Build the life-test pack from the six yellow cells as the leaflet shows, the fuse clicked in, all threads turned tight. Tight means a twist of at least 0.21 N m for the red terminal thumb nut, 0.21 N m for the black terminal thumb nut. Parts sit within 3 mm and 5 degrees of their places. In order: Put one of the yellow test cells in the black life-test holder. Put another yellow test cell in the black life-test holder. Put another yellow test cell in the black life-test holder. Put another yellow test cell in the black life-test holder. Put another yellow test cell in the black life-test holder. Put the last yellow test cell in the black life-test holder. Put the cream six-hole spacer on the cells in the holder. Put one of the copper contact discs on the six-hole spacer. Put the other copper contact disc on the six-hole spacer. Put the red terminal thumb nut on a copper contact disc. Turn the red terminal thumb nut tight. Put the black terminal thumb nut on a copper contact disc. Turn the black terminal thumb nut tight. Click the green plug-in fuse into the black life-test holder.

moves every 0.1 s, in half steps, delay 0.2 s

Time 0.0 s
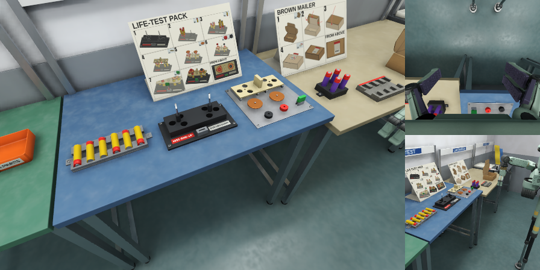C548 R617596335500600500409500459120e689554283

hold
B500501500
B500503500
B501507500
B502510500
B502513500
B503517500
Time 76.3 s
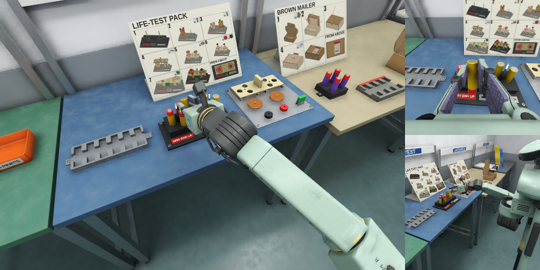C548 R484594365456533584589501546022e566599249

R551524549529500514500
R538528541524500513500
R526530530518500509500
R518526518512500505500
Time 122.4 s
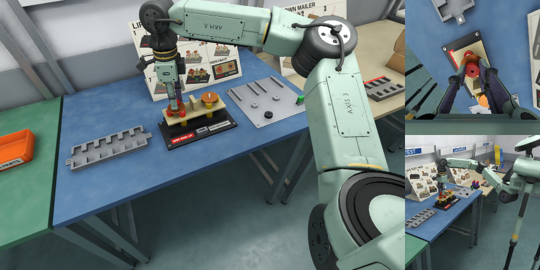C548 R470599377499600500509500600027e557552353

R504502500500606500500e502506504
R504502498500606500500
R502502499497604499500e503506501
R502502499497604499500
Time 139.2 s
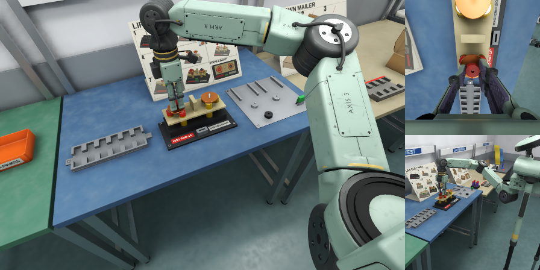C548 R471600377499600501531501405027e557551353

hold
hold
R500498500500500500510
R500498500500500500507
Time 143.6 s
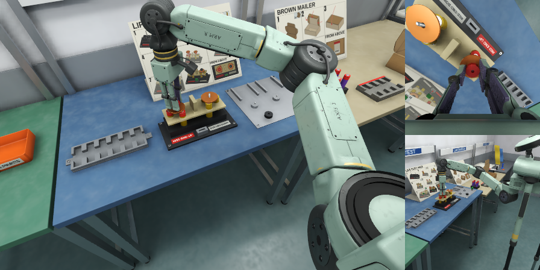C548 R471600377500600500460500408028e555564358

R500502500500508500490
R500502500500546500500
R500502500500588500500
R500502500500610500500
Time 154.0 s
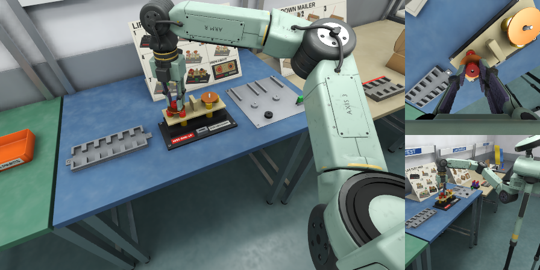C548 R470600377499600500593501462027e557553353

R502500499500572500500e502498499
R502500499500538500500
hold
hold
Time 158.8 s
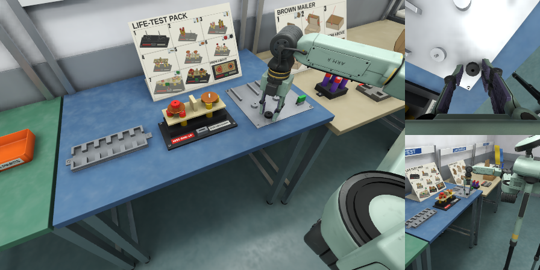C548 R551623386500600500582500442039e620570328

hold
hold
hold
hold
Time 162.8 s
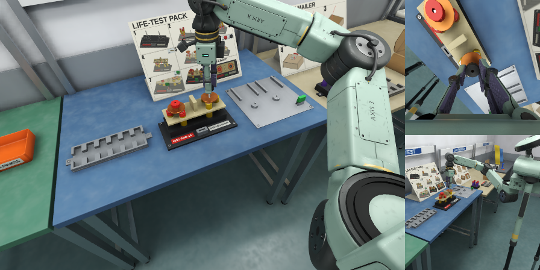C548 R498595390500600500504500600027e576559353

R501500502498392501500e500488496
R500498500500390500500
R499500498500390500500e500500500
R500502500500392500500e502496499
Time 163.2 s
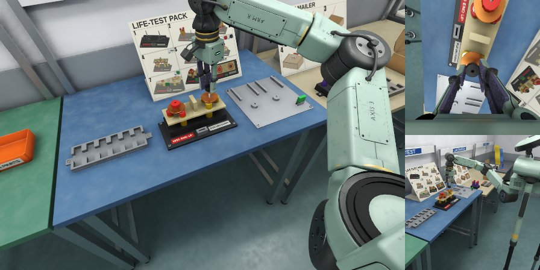C548 R498595389500600500438500579027e576559353

R501498502500390500500
R500498500500392500500e501496497
R500500500500390500500e501494497
R500500500500390500500
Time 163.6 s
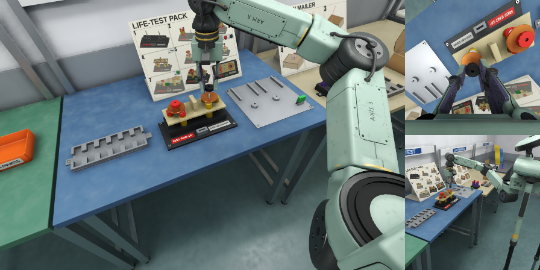C548 R498595389500600500400500497027e576560353

R500500500498396501500
R500502500500436500500
R500500500500478500500
hold
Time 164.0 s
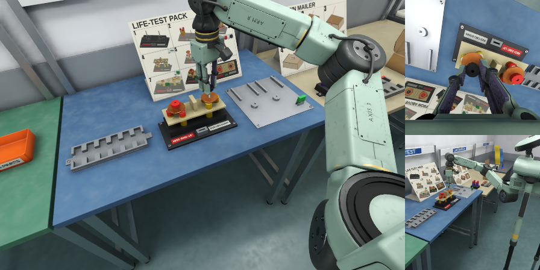C548 R498595389500600500429500429027e576562354

hold
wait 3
R500502500
R500506500
R502510499
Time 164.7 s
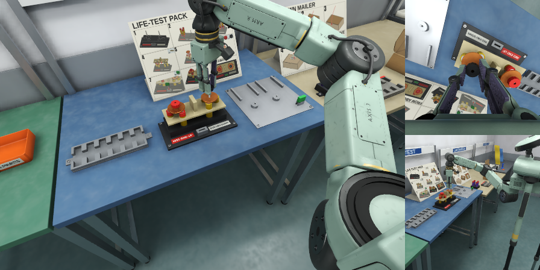C548 R498595389500600500432500426027e576562354

R502510499
R500510500
R499512498
R499512498
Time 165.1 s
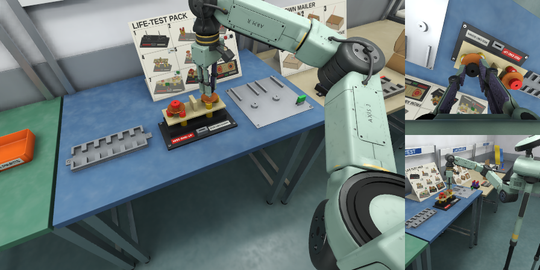C548 R498597389500600500432500427027e576563354

R500512500
R500510500
R500508500
hold
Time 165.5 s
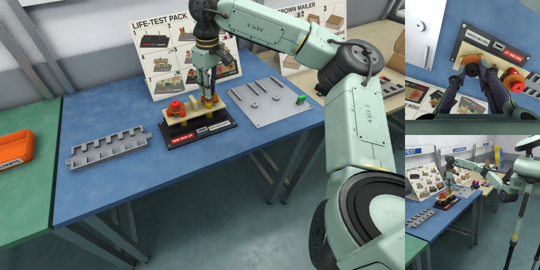C548 R498599389500600500432500427027e577564354

hold
R500506500500544500500
R500506500500588500500
R500506500500608500500
R501504502500610500500
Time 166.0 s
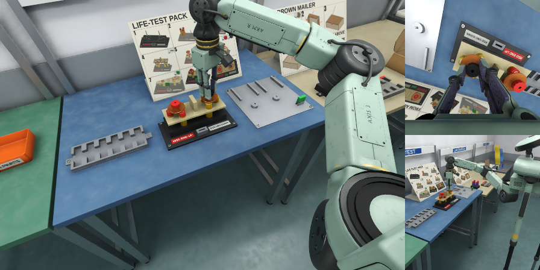C548 R498599389500600500430500429027e577564354

R501504502499610498500
R501504502499610498500e501470488
R501504502500608500500
R501504502501612497500
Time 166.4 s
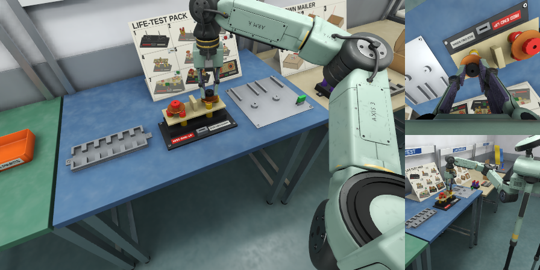C548 R498599389500600500400500510027e578560352

R501504502501608497500
R501504502500608500500
R501504502500610500500e500500500
R501504502499612498500
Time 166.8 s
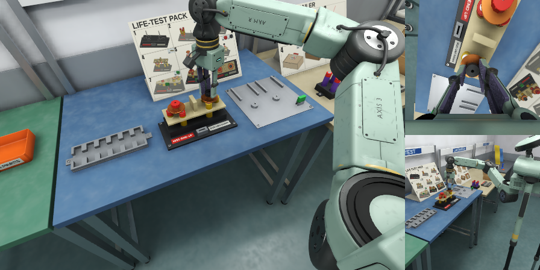C548 R498599389500600500438500578027e578553350

R501504502499610498500e498500501
R501504502499608498500e500500500
R501504502499610498500e499496498
R501504502499610498500e499506503
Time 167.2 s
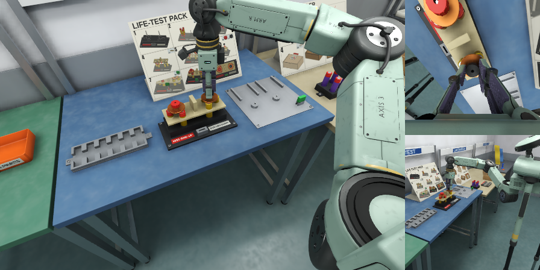C548 R498599389500600500514500599027e578552349

R501504502499612498500
R502504499499608498500e500500500
R502504499499610498500e501504502
R500504500499608498500e500500500
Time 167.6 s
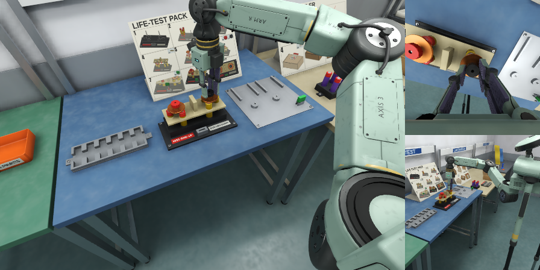C548 R498599389500600500581500558027e578552349

R500504500499610498500e499504503
R500504500499610498500
R500504500499608498500e499506503
R500504500499608498500e499508503
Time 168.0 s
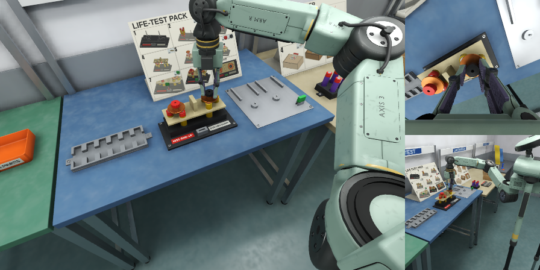C548 R498599389499600500598501481027e578552349

R500504500499608498500e497498499
R500504500499610498500e498502501
R500504500499606498500
R500504500499602498500
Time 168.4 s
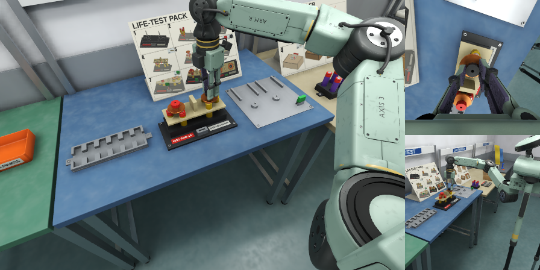C548 R498599389499600500562501422027e578552349

R500502500499566498500e497488495
hold
R500502500500504500500
hold
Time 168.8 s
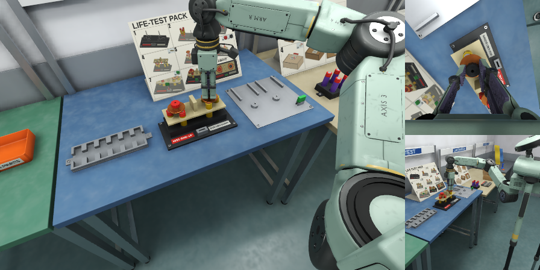C548 R498599389500600500490500400027e578549348

hold
R500502500500500500510
R500502500500500500507
hold
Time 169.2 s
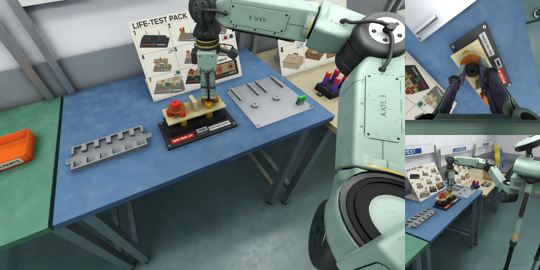C548 R498599389500600500488500401027e578550348

hold
R500500500500492500500
R500500500500454500500
R500500500498412501500
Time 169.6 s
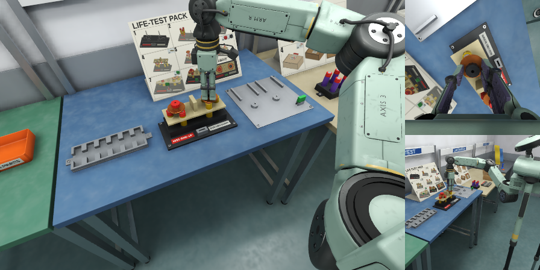C548 R498600389500600500488500401037e578550348

R500500500498392501500
R500502500500390500500
R498500501500390500500
R500500500500388500500
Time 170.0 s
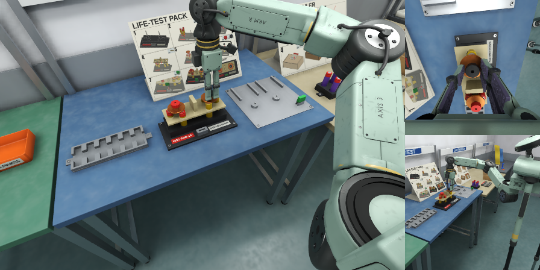C548 R498600389500600500532500405034e578554350

R500500500500388500500
R500502500500388500500
R498500501501390502500
R500500500500388500500e500500500
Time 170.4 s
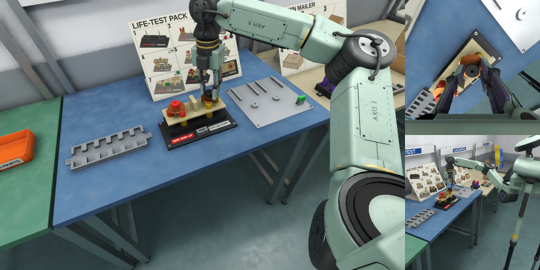C548 R498600389500600500595500469034e578559352

R500500500500388500500
R500500500500386500500
R500500500500388500500e502498499
R500500500500388500500
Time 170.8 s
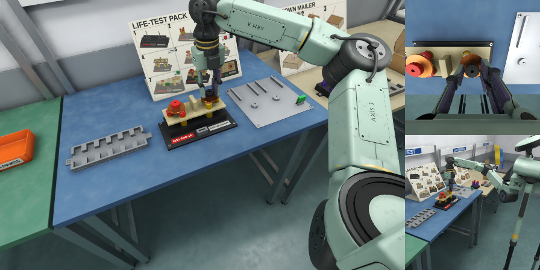C548 R498600389500600500592500539034e578561353

R500500500498390501500e499506503
R500502500498388501500e501494497
R500500500500390500500
R500498500500388500500
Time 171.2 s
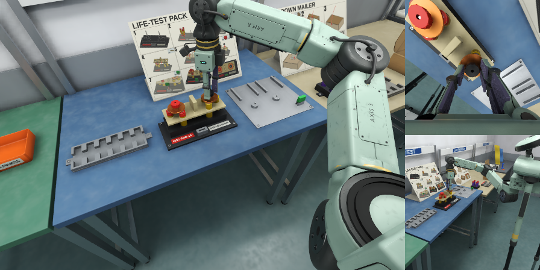C548 R498600389500600500532500595034e578562353

R500500500500388500500e500500500
R500502500500390500500e503490496
R502498499500388500500
R500500500498390501500e500500500
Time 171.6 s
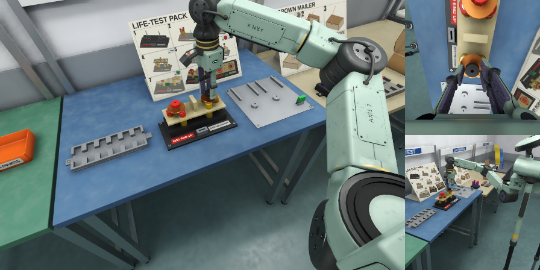C548 R498600389500600500452500588034e577562353

R500502500498388501500e501492497
R500500500500388500500
R500500500500390500500e500502500
R500500500500388500500e501494497
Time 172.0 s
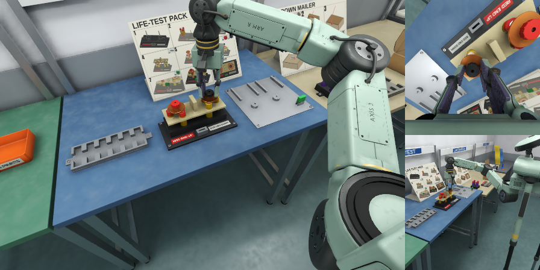C548 R498600389500600500401500514034e578561353

R500500500500390500500
R500500500500396500500
R500502500500434500500
R500500500500478500500
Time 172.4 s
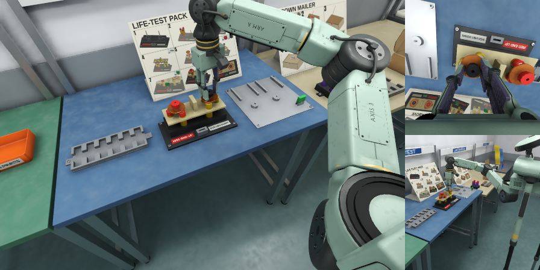C548 R498600389500600500416500445034e578562353

hold
R498500501500500500486
hold
R500500500
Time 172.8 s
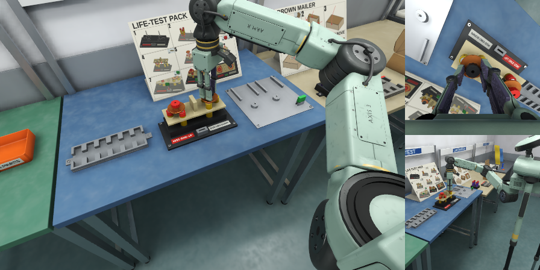C548 R498600389500600500444500417034e577564354

hold
hold
hold
R500500500500508500490
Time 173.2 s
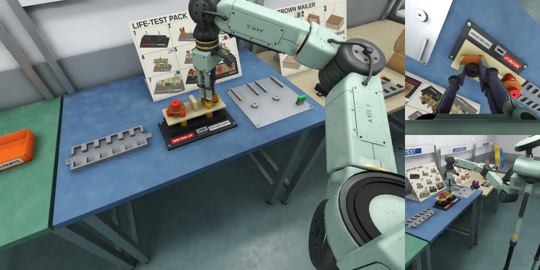C548 R498600389500600500444500417028e577564354

R500500500500546500500
R500500500500588500500
R500498500500608500500e505472488
R500498500500612500500
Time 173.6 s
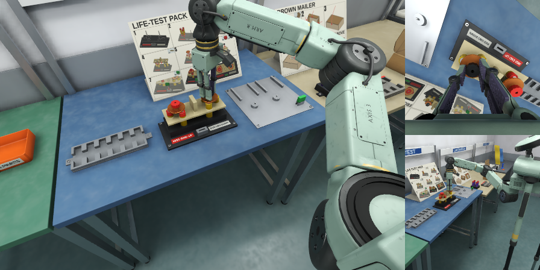C548 R498600389500600500439500421027e577563354

R500498500500614500500
R500498500500612500500
R500498500500612500500
R500498500502612499500
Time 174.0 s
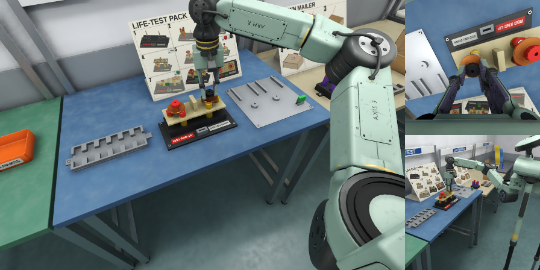C548 R498600389500600500400500498027e578557352

R500498500502614499500e500482491
R500498500500612500500e499494498
R500498500500614500500e499494498
R500498500502612499500e499504503
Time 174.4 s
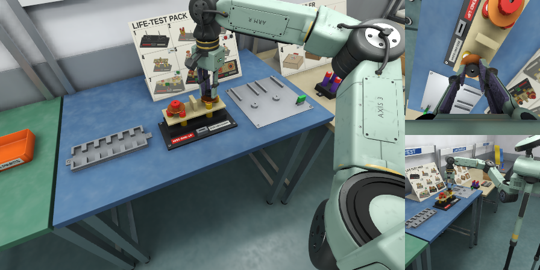C548 R498600389500600500424500565027e578553349

R500498500499614498500
R500498500500610500500e498502501
R500498500502612499500
R501498502499612498500e496490497
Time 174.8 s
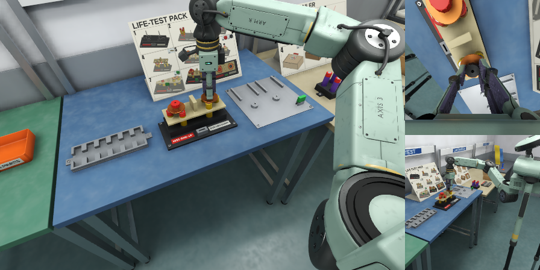C548 R498600389500600500508500600027e578552349

R501498502500612500500e499502503
R501498502502614499500
R501498502499612498500e498504501
R501498502501614497500e498502501
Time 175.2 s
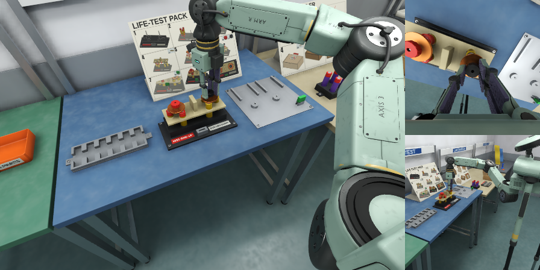C548 R498600389500600500573500569027e578552349

R501498502501612497500e498502501
R501498502501614497500e498500501
R501498502501612497500e497494499
R501498502501614497500e498500501
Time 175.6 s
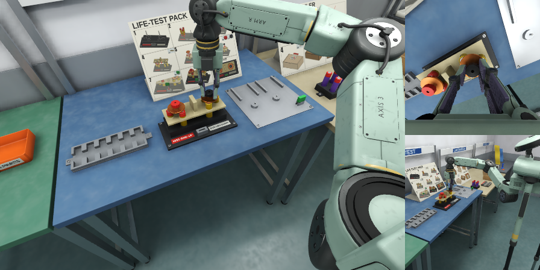C548 R498600389499600500598500481027e578552349

R501498502499612498500
R501498502499614498500
R501498502499612498500e496492497
R503496501499604498500e496502502
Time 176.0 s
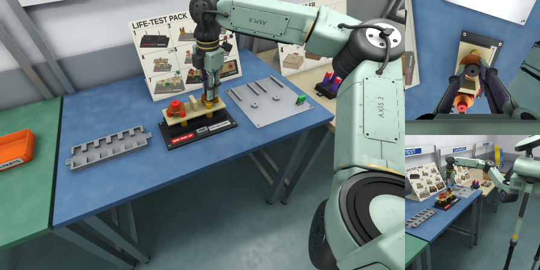C548 R498600389499600500552500414027e578552349

R500496500499564498500
R500496500499524498500
hold
hold
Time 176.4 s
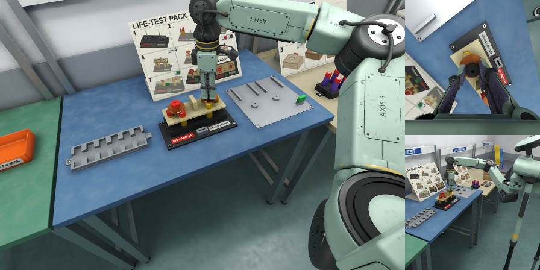C548 R498600389499600500485500401027e578550348

R502496499499500498510
R502496499499500498507
R500496500
hold
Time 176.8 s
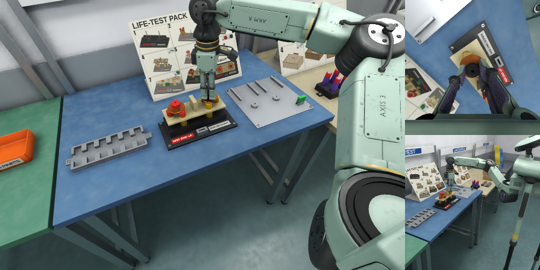C548 R498600389500600500483500401028e578550348

R500502500500492500500
R500502500500452500500
R502500499498410501500
R500500500498392501500
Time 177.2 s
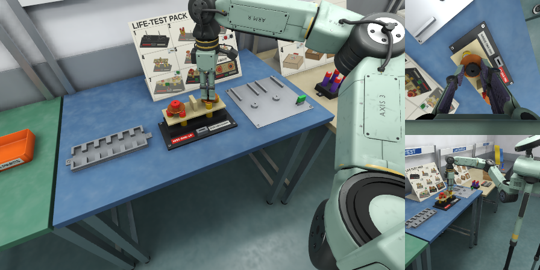C548 R498600389500600500483500401034e578550348

R500502500500390500500
R498500501500388500500
R500500500500386500500e498534514
R500500500501388502500
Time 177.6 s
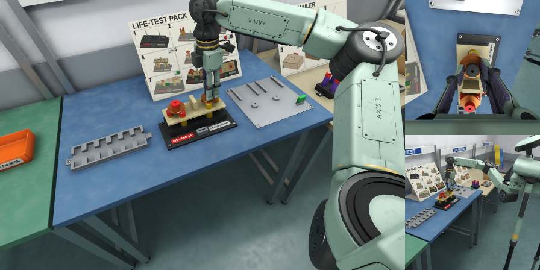C548 R498600389500600500554500416034e578555351

R500502500500390500500
R500500500500390500500e498504501
R500500500500386500500e501494497
R500500500500388500500
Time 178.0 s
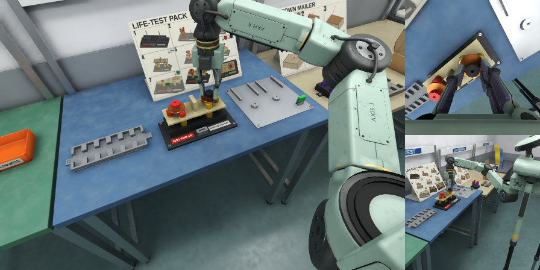C548 R498600389500600500597500475034e578561353

R500500500500388500500e499508503
R500500500500390500500e501494497
R500500500500390500500
R500500500498388501500e499506503
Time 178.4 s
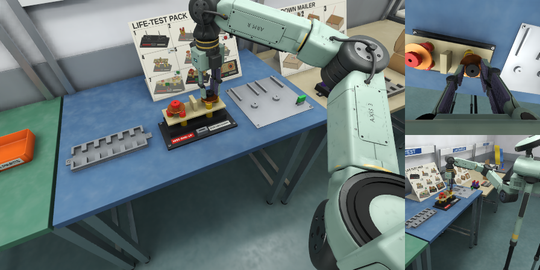C548 R498600389500600500577500564034e578562353

R500500500498386501500e501494497
R500500500500388500500
R500498500500388500500e501506502
R500500500500386500500e501492497
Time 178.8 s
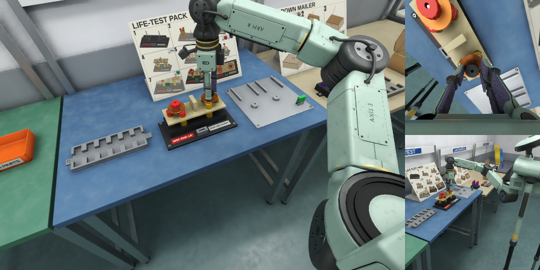C548 R498600389500600500515500599034e578561353

R500502500500388500500
R500500500500390500500
R500500500498390501500e500498500
R500500500498386501500e501490497
